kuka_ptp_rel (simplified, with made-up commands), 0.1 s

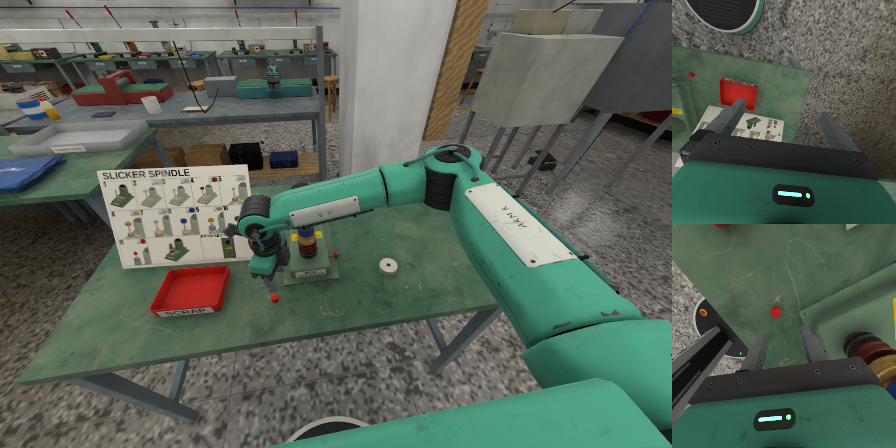R joints 91 7 -102 95 -90 78 16, 503 88 93, 0 0 -100, 95 -31 0, 50. L joints 19 117 -1 107 121 -100 15, 388 529 417, 0 0 -100, 0 100 0, 110. Torso joints 633. Base. Head -9 43. Camera 136 -10 610, 72 -11 -68, -15 -99 0

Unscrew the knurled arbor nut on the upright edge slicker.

R: PTP_REL {A1 0.61, A2 0.74, A3 0.47, A4 0.48, A5 0.58, A6 0.47, A7 3.37}
